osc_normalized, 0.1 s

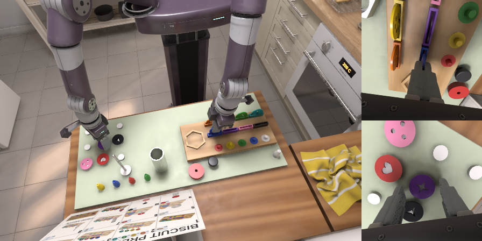R 391 -439 46, 7 -10 -99, -79 -61 0, 58. L 456 -9 85, 0 -15 -99, 100 -1 0, 2. Base. Camera 824 -169 776, -53 5 -85, 19 98 -6

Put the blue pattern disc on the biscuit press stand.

[0.001, -0.002, -0.026, 0.000, 0.000, 0.000, -0.24, 0.000, 0.002, -0.029, 0.000, 0.000, 0.000, 1.00, 0.000, 0.000, 0.000]
